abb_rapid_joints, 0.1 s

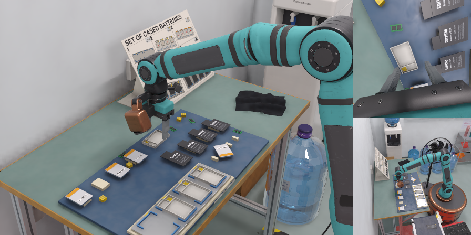R joints 5 13 103 0 64 -89, 746 -63 63, 0 1 -100, -99 10 0, 63. Camera 34 904 863, 47 -71 -53, -84 -55 0
MoveAbsJ [5.0,12.9,103.4,0.1,63.9,-89.3], vmax, fine, tool0;
g_MoveTo 63.5;

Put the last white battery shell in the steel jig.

MoveAbsJ [6.1,14.7,101.8,-0.3,63.4,-96.7], vmax, fine, tool0;
